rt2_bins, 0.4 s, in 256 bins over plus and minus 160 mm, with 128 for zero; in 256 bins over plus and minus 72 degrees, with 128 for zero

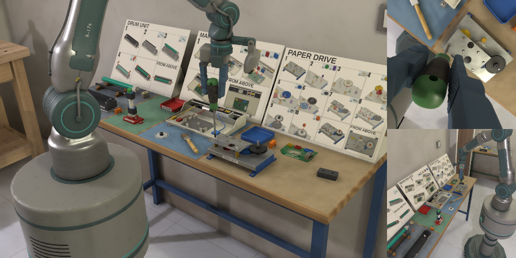R 380 -293 221, 2 8 -100, 0 -100 -8, 31. Base. Camera -819 -651 741, 83 31 -46, 32 -94 -6

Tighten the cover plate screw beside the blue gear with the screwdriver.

0 128 128 132 128 128 130 204 128 128 128
